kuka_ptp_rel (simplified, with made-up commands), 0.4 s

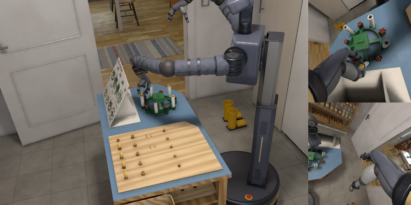R joints 125 45 -81 107 -89 97 -118, 481 -167 481, 0 0 -100, 100 0 0, 96, tips 15 -12 123, 21 106 124, 4 106 125, -13 107 122, -28 104 102. L joints 89 21 -102 56 107 -80 -93, 632 171 120, 25 36 -90, 52 74 44, 27, tips 15 -26 124, 24 -68 126, 6 -68 125, -10 -40 66, -22 -39 59. Torso joints 743. Base. Camera -154 1746 1161, 35 -77 -54, -93 -36 -8

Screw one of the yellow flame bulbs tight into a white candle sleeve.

R: PTP_REL {A1 -0.17, A2 0.11, A3 -0.08, A4 0.37, A5 -0.14, A6 -0.16, A7 0.23}
L: PTP_REL {A1 1.23, A2 1.70, A3 -2.88, A4 1.79, A5 -1.33, A6 9.30, A7 44.23}
L: GRIP(26.6)
SET_torso({t1 2.3})
